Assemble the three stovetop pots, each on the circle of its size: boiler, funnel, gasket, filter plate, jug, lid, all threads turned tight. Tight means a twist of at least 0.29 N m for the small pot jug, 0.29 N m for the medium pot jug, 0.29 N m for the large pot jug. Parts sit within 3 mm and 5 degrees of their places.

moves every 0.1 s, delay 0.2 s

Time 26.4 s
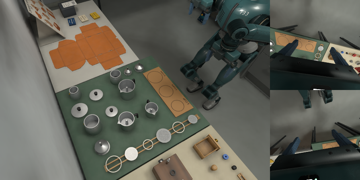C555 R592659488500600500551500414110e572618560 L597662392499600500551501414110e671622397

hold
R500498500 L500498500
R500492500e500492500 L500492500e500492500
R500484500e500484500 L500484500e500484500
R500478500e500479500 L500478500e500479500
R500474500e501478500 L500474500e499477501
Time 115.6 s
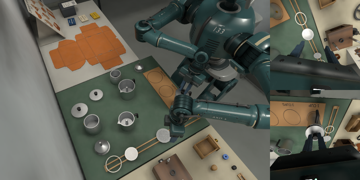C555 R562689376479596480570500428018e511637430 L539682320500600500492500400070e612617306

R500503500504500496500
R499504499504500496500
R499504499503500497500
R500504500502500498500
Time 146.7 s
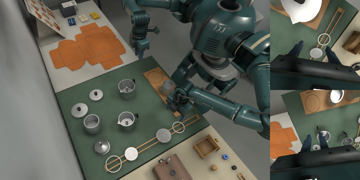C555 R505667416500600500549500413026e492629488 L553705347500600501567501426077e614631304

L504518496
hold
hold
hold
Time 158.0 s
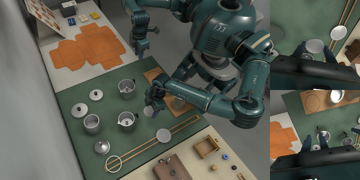C555 R505667416500600500549500413026e492630488 L522696359485599495531500405062e586625315

L530496558501525500500e481496513
L531498558501524500500e476496518
L530501556500523499500
L524506544500518499500
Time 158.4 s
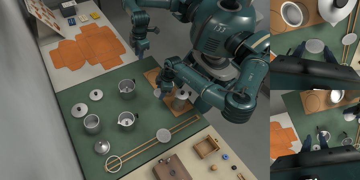C555 R505667416500600500549500413026e492630488 L534694382485599500499500400062e580624319

L515511528501510500500
L508509514501505500500
hold
hold
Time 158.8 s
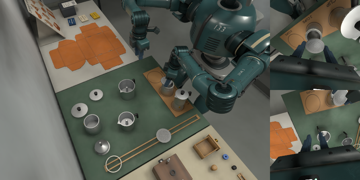C555 R505667416500600500549500413026e492630488 L545697401486599504473500404062e569626328

hold
hold
L503503499
L507507498
L507508498
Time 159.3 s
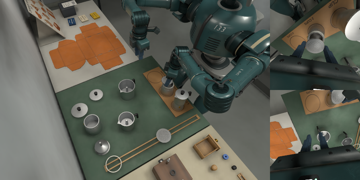C555 R505667416500600500549500413026e492630488 L545698402486599504472500404062e569626328

L506508499
L504507499
L502506500
L500505500
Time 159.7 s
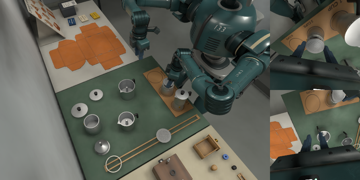C555 R505667416500600500549500413026e492630488 L548701401486599504472500404062e570628327

L499505500
L499504500
L499503500
L499502500
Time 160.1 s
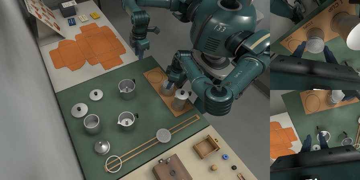C555 R505667416500600500549500413026e492630488 L548703401486599504472500404062e570630327

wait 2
L499501500
L499500500500500500513
hold
L500499500
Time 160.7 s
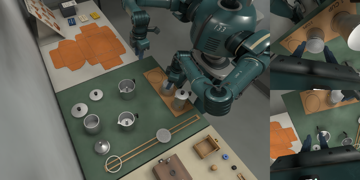C555 R505667416500600500549500413026e492630488 L547704401486599505472500404068e570630327

hold
R501501500499502499540 L500498500
R508510499494509495540 L500493500
R515520498489518490540 L499487499500499500500
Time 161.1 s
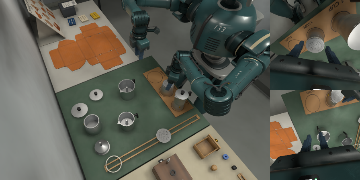C555 R505667416500600500549500413026e492630488 L547703401486599505472500404075e570630327

R520527498486524485540 L493483493500498500500e505484496
R522529497485527482540 L484483485500496499521e509485492
R524530497485528479540 L470485472499490498500
R524530497486527476535 L459489462499484497500
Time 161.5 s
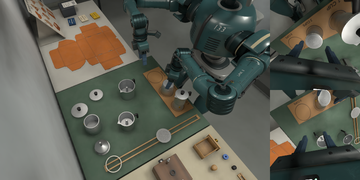C555 R513678415517596478515475404063e495640501 L544697398486599504475501403080e572624325

R523529497488525474500 L454492457499481497500
R523528496490524473500 L453495456500481497500
R524528497491523471500 L453497456500481496500e499500501
R523528497492521469500e519517523 L454499456500481496500e494500505
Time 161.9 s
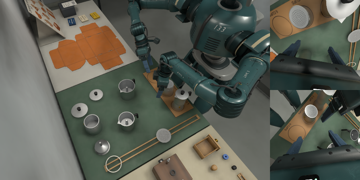C555 R524690413537579451466462414098e503650516 L525693380491600501501501400096e576624322

R522526497494518468500 L454500457500481497500e491503508
R521526496495517467500 L453502456500481497500e485508513
R520524496495514469500 L453505457500481497500e481511518
R517521495496510473500 L457508460500483498500e478512522
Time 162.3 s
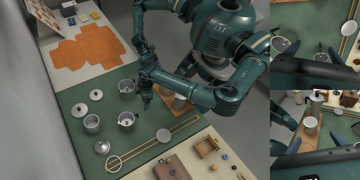C555 R534702412551552432429482432098e511659524 L505693361497600500530501405096e571625325

R516520491498506483500 L467513470500487499500e481513521
R514517488499503493500 L479515480499492499500e485512519
R508510492 L490510491499497500500
L497504498
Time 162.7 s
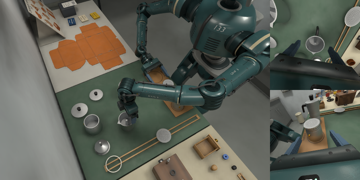C555 R541711408555534424419500441098e516669522 L491697347501600500548500412096e563631335

R501500500
hold
R501501498 L500502500
R509506488 L499511500
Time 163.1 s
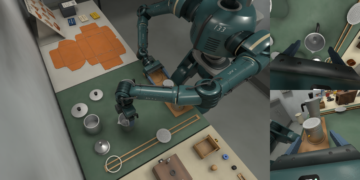C555 R542712408555534424419500441098e516669521 L490698347500600500548500413096e563631335

R518510479 L500521501
R518509479 L500522501
R513507485 L500517500
R507504492 L500509500
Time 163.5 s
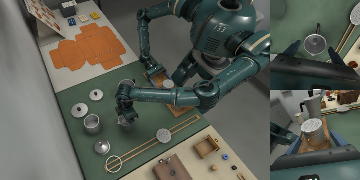C555 R547715401556534424419500441098e515674515 L490705347500600500548500413096e562635336

hold
hold
R500500500500500500460 L500500500500500500477
R500500500500500500460
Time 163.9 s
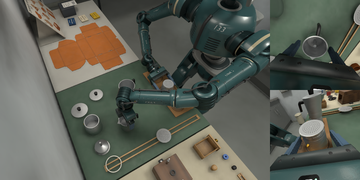C555 R549716399555534424419500441098e515675513 L490708347500600500548500413096e562637336

R500500500500500500460
R500500500500500500460
R500500500500500500460
R500500500500500500490
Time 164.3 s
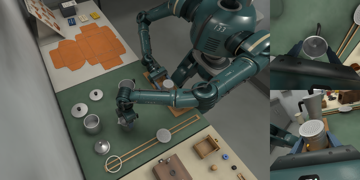C555 R549716399555534424419500441074e515675513 L490708347500600500548500413080e562637337

R500500500500500500490
R499500501500500500490 L500500500500500500490
hold
R499500501
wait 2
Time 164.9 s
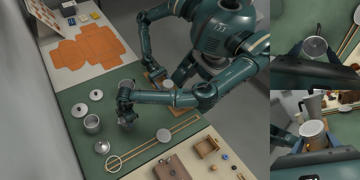C555 R549716399555534424419500441073e515675513 L490708347500600500548500413079e562637337

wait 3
L505481505
L512464512500499500500
Re500501500 L524460523500496500500e516471479
L536467534501494500500e518473479
L544474540501492499500e519478481
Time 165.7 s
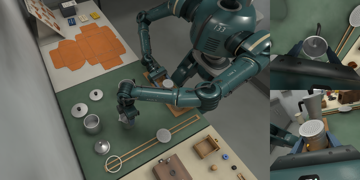C555 R549716399555534424419500441073e515675513 L492700349500600500549500413079e564632333

L546480542500492499500e516482486
L546485543500492499500e512484491
L547487544501492499500
L547488543501493499500
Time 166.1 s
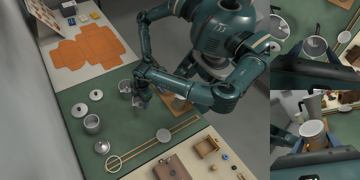C555 R549716399555534424419500441073e515676513 L512688368500600499559500419079e573621325

L544487541500493499500
L536490534500494499500
L526493525501496500500e497491505
L514496513501498500500
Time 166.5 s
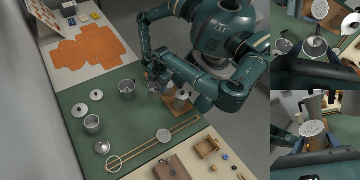C555 R549716399555534424419500441073e515676513 L531683385500600499567499426079e574617325

hold
hold
hold
L508504509502500498500
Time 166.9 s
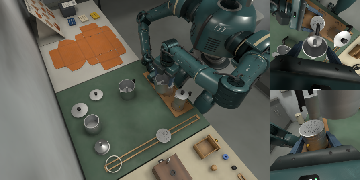C555 R549716399555534424419500441073e515675513 L536682390500600500569500428079e573615326

L516508518504500495500
L518509520505500494500
L516507517505500495500
L511505512504500496500
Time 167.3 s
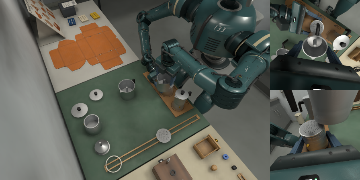C555 R549716399555534424419500441073e515675513 L540684395505600504569499428079e571618327

L507504507503500497500
L503503503502500498500
L501503501
L501503502
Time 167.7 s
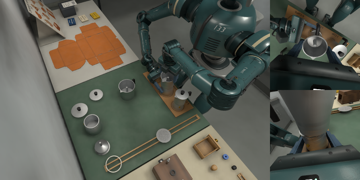C555 R549716399555534424419500441073e515675513 L545686399510599509569500428079e571621327

L503502503499500501500
L504503503497500504500
L503503503496500506500
L503503503495500505500
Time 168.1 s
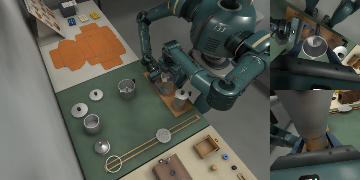C555 R549716399555534424419500441073e515675513 L546687400509599508569499428079e570620328

L502503502495500505500
L501503501497500503500
hold
L500503500
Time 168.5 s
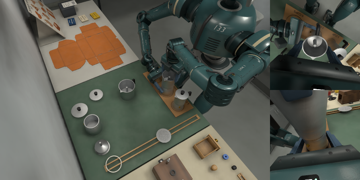C555 R549716399555534424419500441073e515675513 L547688401502600501569499428079e568618331

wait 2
L500504499
L500505499500503501500
L500506499500521501500e499500502
L500504500500542500500
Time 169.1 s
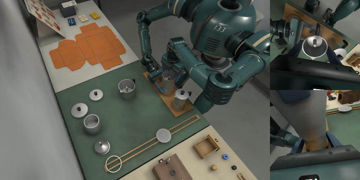C555 R549716399555534424419500441073e515675513 L547688402501600501569499428079e567618331

L500502500500551500500
L500502500500552500500
L500502500500553500500
L499502501500553500500e498502502
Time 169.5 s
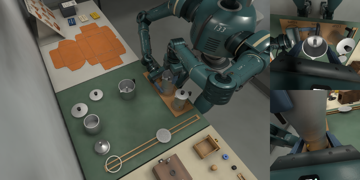C555 R549716399555534424419500441073e515675513 L547689401501600500526500403079e567618331

L499502501500552500500
L499502501500553500500
L500502501500553500500e499501501
L500502501500552500500
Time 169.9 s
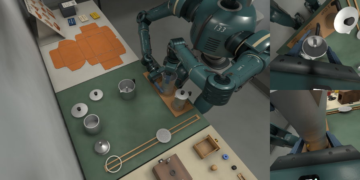C555 R549716399555534424419500441073e515675513 L547689401501600499450500413079e567619331

L500502501500553500500
L500502501501553500500
L500502501501553501500e501500499
L500502501501553501500
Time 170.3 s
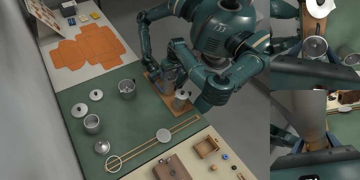C555 R549716399555534424419499441073e515675513 L547689401500600498401500483079e567621331

L500502501500553501500
L500502501500553501500
L500502501501553501500
L500502501501553500500e501500499
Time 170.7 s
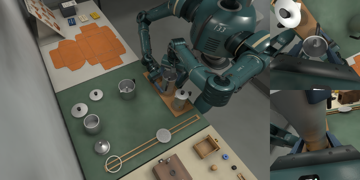C555 R549716399555534424419499441073e515675513 L547689401499600499418500558079e567621331

L500502502501553500500
L500502502501553500500
L501501501501553500500
L501502501502553500500
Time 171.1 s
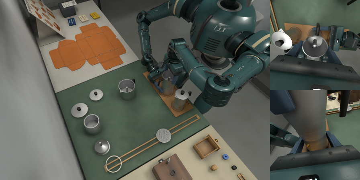C555 R549716399555534424419500441073e515676513 L547690401499600499483501598079e567621331

L501502501501552500500e501500499
L501501501501549500500
L501501501501531499500
L500501501501511499500
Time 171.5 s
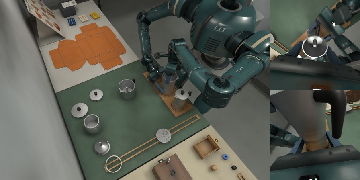C555 R549716399555534424419500441073e515676513 L547690401499600500557501582079e568621330

L501501501501503499500
hold
hold
L501502501501500499515
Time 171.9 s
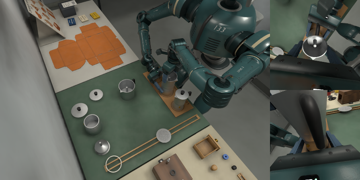C555 R549716399555534424419500441073e515675513 L547690401499600500571501570079e568621330

hold
L500501500
hold
L499497500
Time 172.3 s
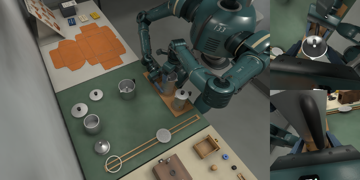C555 R549716399555534424419500441073e515676513 L547690402500600501571500570094e568622330

L499487500
L500479500500496500500
L501484500500478500500
L500494500500458500500
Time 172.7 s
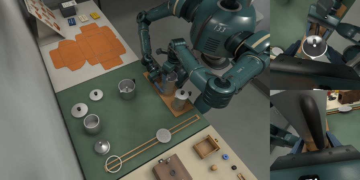C555 R549716399555534424419500441073e515675513 L547686401500600501571499571094e568619330

L499500500500449500500e500494501
L500501500500447500500
L500500500500446500500
L500500500500446499500e499492504
